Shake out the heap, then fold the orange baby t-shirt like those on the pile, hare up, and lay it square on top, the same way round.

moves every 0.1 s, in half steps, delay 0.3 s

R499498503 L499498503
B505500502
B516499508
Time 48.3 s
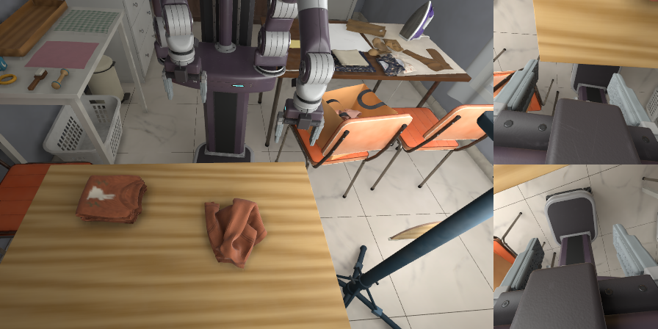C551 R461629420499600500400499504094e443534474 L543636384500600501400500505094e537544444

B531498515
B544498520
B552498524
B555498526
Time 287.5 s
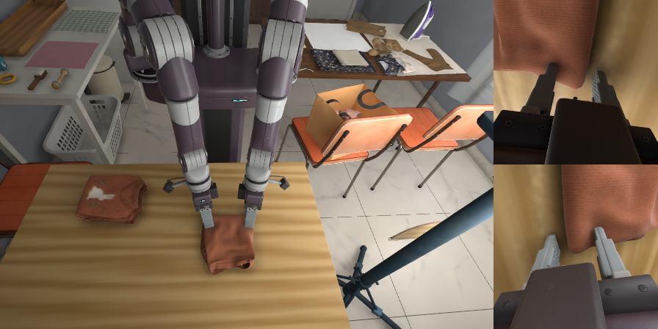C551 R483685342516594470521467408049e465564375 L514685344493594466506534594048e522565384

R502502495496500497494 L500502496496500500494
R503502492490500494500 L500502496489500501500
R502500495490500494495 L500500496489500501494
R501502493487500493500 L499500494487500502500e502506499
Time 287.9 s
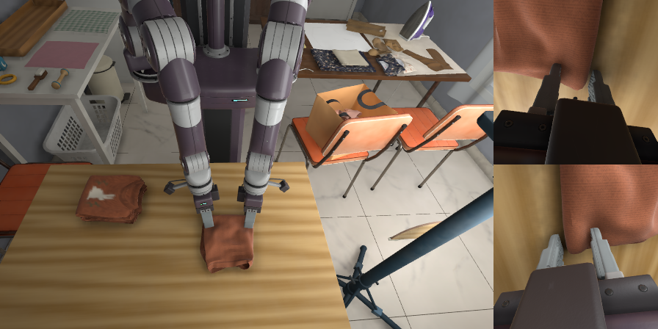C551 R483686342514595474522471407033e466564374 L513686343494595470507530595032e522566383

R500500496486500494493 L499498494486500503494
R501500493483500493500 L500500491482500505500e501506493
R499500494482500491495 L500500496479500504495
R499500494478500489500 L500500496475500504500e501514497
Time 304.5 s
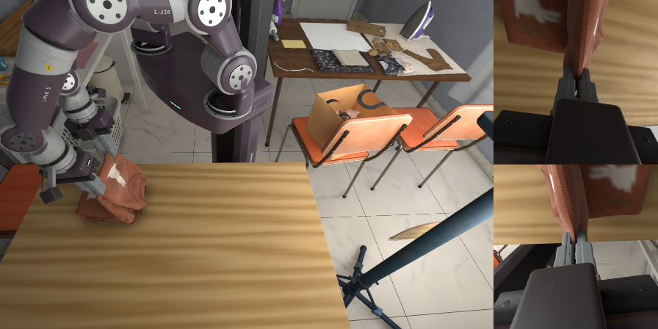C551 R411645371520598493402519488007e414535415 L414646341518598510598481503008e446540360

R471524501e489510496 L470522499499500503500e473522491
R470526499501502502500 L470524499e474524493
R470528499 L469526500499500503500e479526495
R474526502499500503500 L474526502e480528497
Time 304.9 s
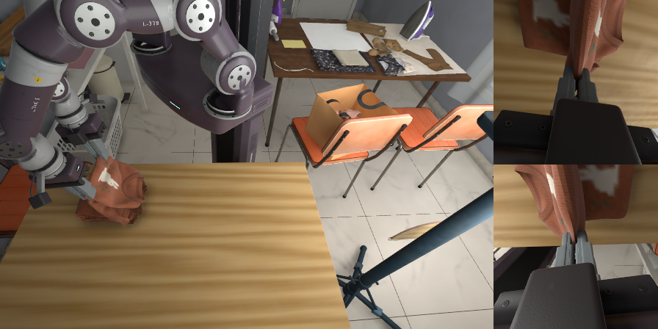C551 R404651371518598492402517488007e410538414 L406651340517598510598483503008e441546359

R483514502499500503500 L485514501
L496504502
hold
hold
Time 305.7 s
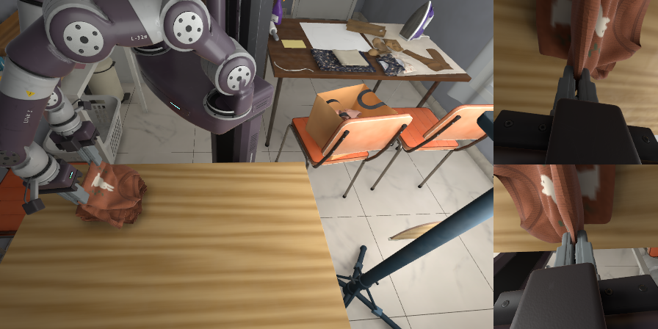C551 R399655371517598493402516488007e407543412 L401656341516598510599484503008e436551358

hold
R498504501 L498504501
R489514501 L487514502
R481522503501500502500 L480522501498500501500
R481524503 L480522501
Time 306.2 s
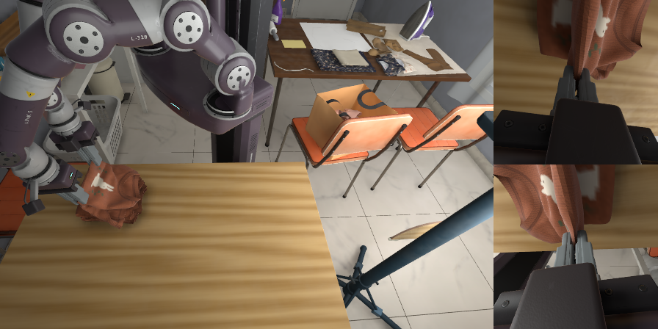C551 R399656371517598493402516488007e406543412 L401656340515598510599484503008e436551358

R483520502499502503500 L484520499499500503500
R486518503 L487518500
R487518502 L489518501
R489518501499500503500 L489516501499500503500
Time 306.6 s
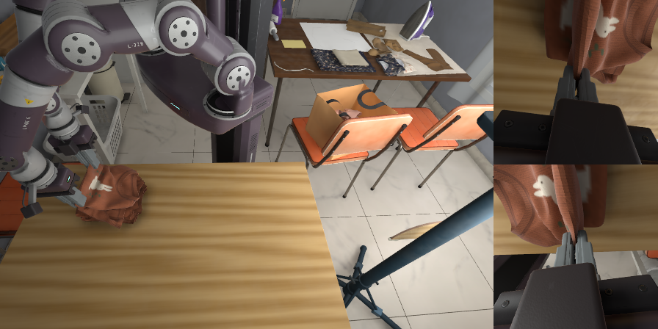C551 R394661370516598493402515488007e404547410 L397661340515598510599485504008e433556358

R494514501 L492512502
L496506502
hold
hold
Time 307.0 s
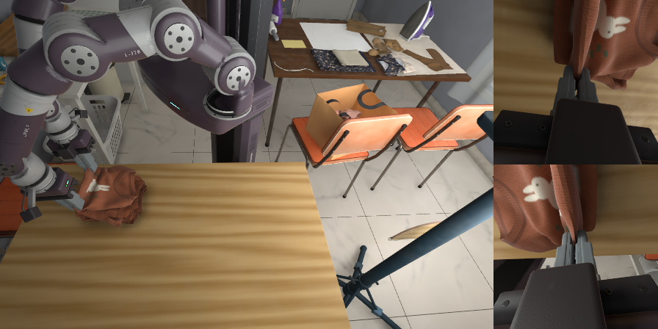C551 R392665370515599492402514488007e402550409 L394665340514599509599486504008e432560357

R501498502
hold
R501498502500500500510 L500498500500500500509
R500498500
hold
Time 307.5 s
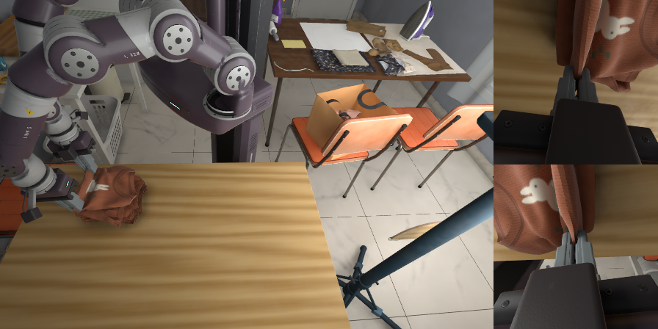C551 R392665371515599492402514488007e402550409 L394665340514599509599486504008e432560357

hold
L501498502
hold
hold
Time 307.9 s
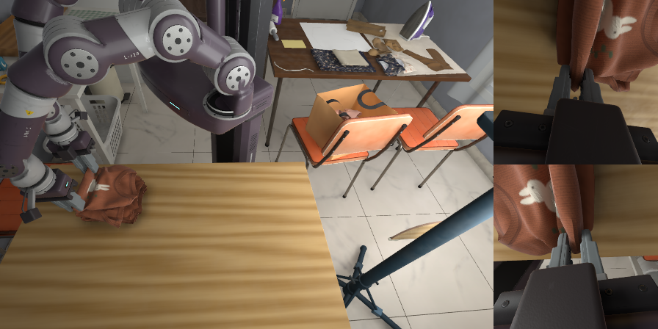C551 R392665370515599492402514488017e402550409 L394665340514599509599486504017e432561357

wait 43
R501498502500500500517 L501498502501500502517
R499498503 L500498500
R498496501 L498494501
R496490500 L496488502
R496482500499500503504 L495482503498500501504
R494474501 L494474501
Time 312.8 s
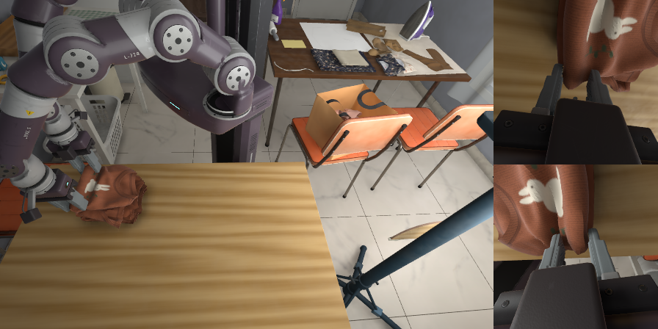C551 R391664370515599492402514488034e402550409 L394665340513599510599487504034e432560357

R494468501 L496468500501500502500
R496468502 L497468499501500502500
R498470501501500502504 L500472500498494501500
R501474502502500504500 L502474499496480500500
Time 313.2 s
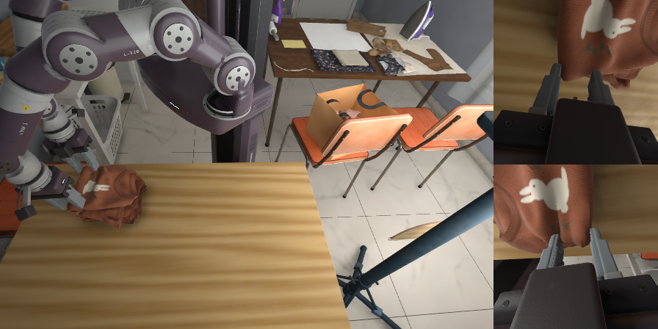C551 R390660370514599492401513488038e402547411 L392661340512599509599487504038e432557358

R506474504502500504500 L505476497494468501500
R511474504502502504500 L512478496494464501500
R513474504503502505505 L518478495494464501500
R516474505 L521478492494464501500
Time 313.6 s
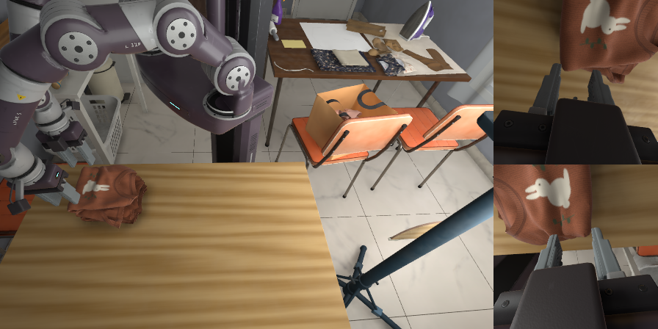C551 R390654371512599493401511489042e404542412 L392655339510599508598489517038e434553359

R518474509504500503500 L522480491494466501500
R520474508504500503500 L523480493494466501500
R521476510504500503504 L524482494493464499500
R522476509502502504500 L526484494493464499500
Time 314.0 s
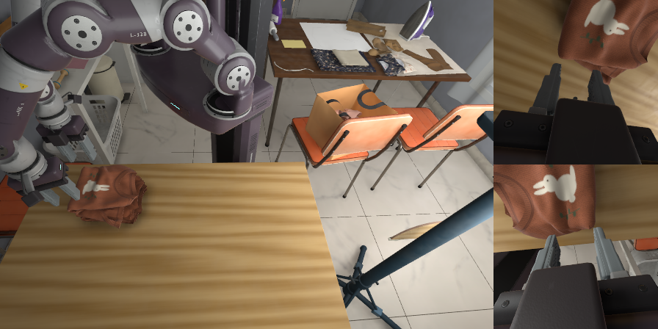C551 R393648372508599494401508490047e407538414 L396651338507600506590491543038e438547359

R522476509502502504500 L523488493494464501500
R523478511504500503500 L524492494494466501500
R522478509504500503505 L522496495494466501500
R521480510502500504500 L521498496496468500500
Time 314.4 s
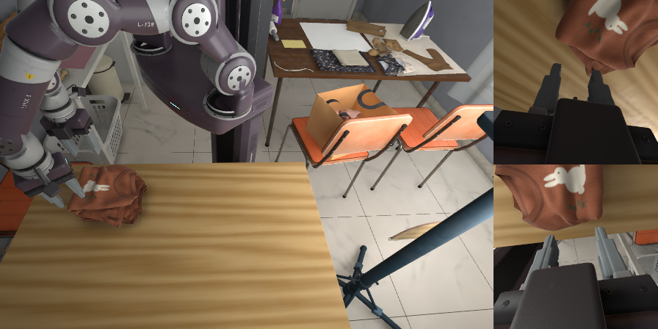C551 R397644373505600496401505491051e411533417 L401647336505600502575494566038e442542359

R520482508502502504500 L522500500498470501500
R517484507502502504500 L522502500499470503500
R514486506504500503504 L524504499499468503500
R513486507504500503500 L524506499498470501500
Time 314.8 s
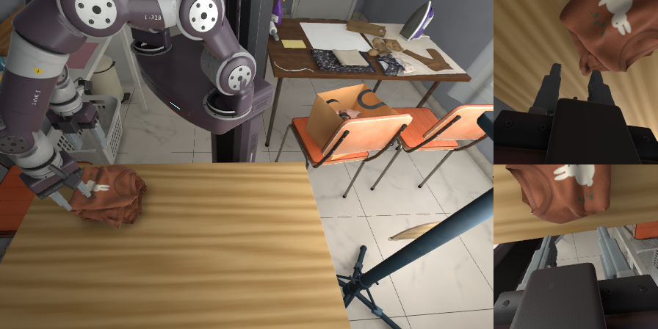C551 R401640375503600497400503491056e415530419 L405647335505600500560497580038e445540360

R509490504502502504500 L524508499500470500500
L522506500499470503500
L522506500499470503500
L521508498498470501500
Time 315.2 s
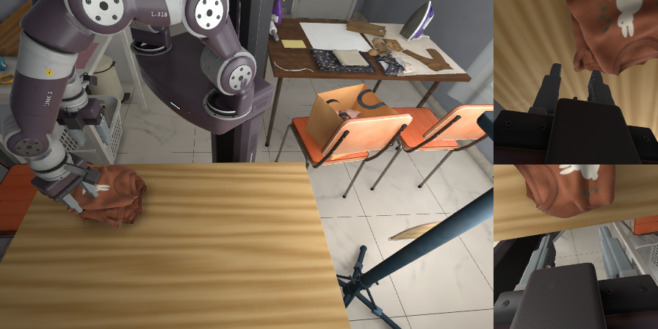C551 R404637376500600500400500493060e417528421 L410649334503600501537498593038e447539359

L520508499500470500500
R501498502 L516506501499470503500
L514504502499470503500
L514504502498468501500
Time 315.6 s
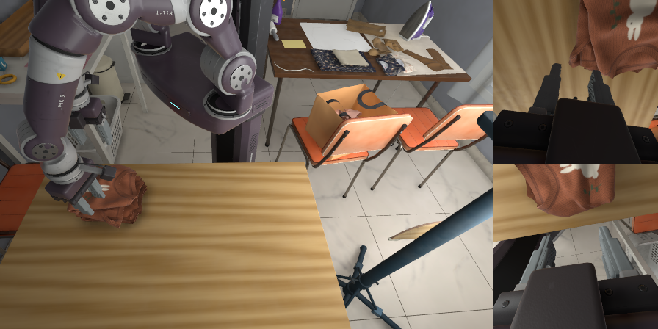C551 R404637376500600500400500493060e418528420 L414651334502600501515499599038e449538358

L509502500498474501500
L504500500
hold
hold
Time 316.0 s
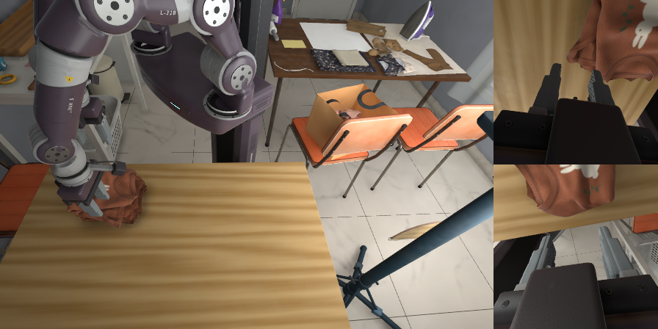C551 R404637376500600500400500493060e418528421 L417652334500600500495500600038e451538358

L504508494508500503492
L505518484516500505482
L505524475519500506500
L508528471519500506490
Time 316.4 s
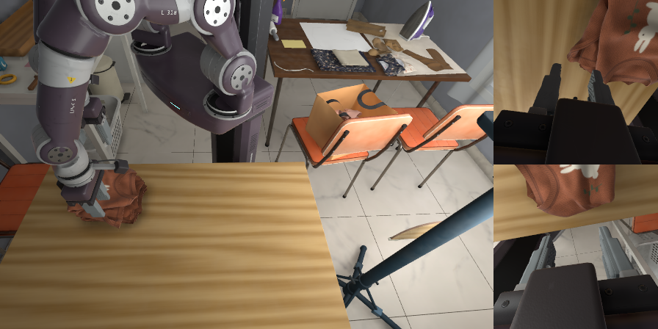C551 R404637376500600500400500493060e418528421 L417652333500600500492500600036e451539356

L508530471519500506500
L508532476519500506490
L506532481519500506500
L505534488517500507500
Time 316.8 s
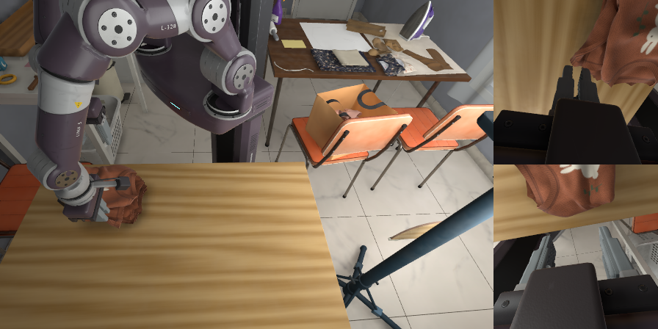C551 R404637376500600500400500493060e418528421 L418658328496599515492485599010e451546347

L505536497514500506500
L504538503512500505500
L503540505511500504500
L503540505511500504500
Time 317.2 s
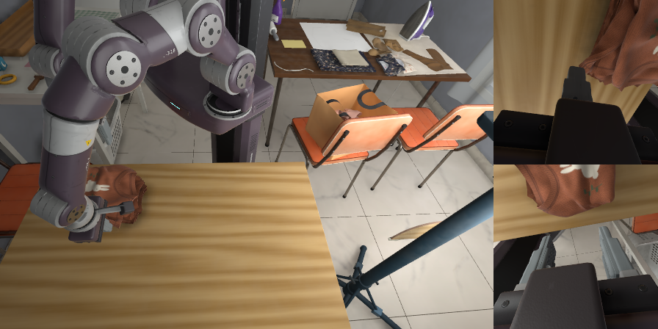C551 R404637376500600500400500493060e418528421 L419667324492595529494470595000e452556339

L501536506512500505500
L501530506511500504500
L501522511
L499516516501498502500
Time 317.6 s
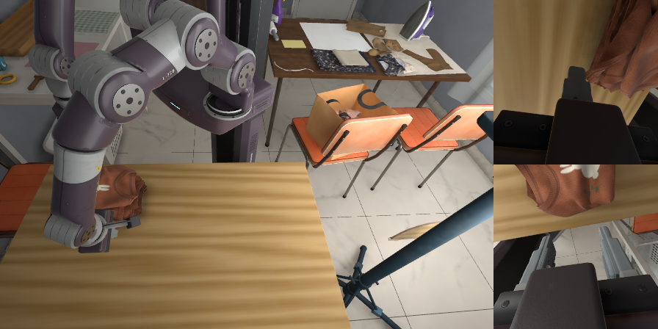C551 R404637376500600500400500493060e418528421 L420675325490592537495462592000e452566335

L499510525
L497506526
L499498521
L499490516
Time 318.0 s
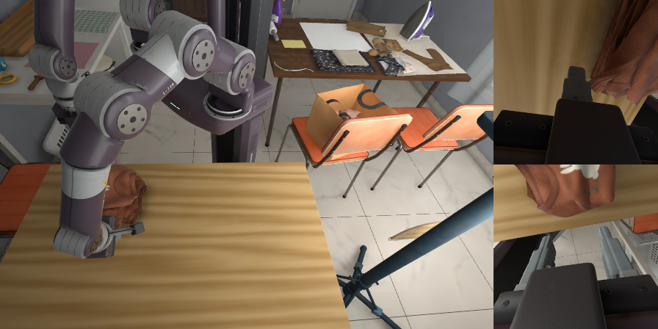C551 R404637376500600500400500493060e418528421 L420679327488591541495459591000e451570334

L500482513
L499478512
L499476507
L501476506
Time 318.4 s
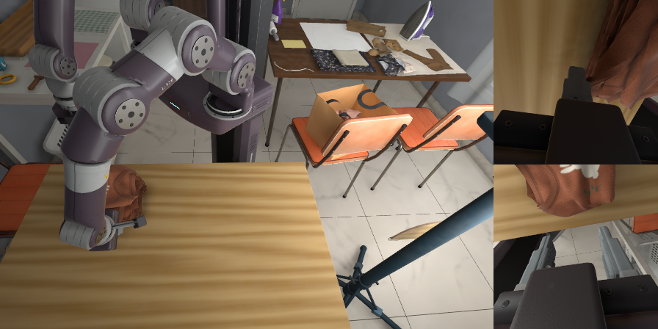C551 R404637376500600500400500493060e418528421 L419679331488591540494459591000e451567336

L500476504
L500478504
L500486504
hold
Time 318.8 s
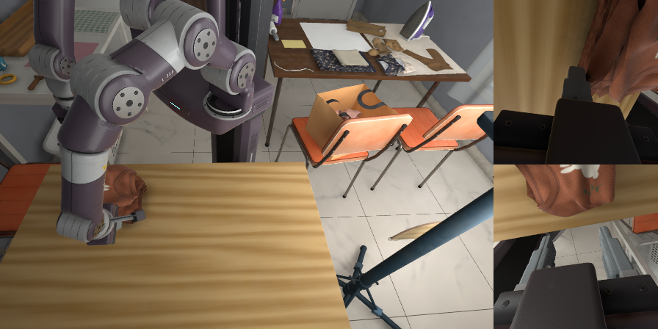C551 R404637376500600500400500493060e418528421 L419674332488591540494459591000e451563338

hold
hold
R510506493498502501497 L501498502501500502500
R520514483495506503494 L501498502505500504500
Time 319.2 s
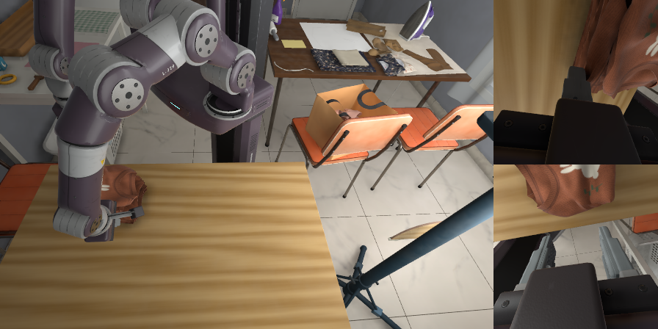C551 R404637376500600500400500493060e418528421 L419672333488591540494459591000e451561338

R528518475492508502500 L501498502506500504500
R530518471492506502497 L500500500506500504500
R532520470492506502500 L501500502505500504500
R534524469492508502497 L502500504505500504500
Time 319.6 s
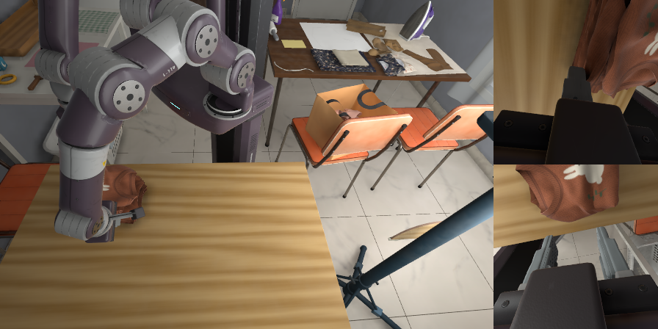C551 R408640371498600496400498497051e419530418 L419672333486589543495456590000e452562337

R532524470492508502500 L501498502505500504500
R532524470492508502497 L501498502506500504500
R530524471492506502500 L501498502506500504500
R527524473492506502500 L499498503505498504500
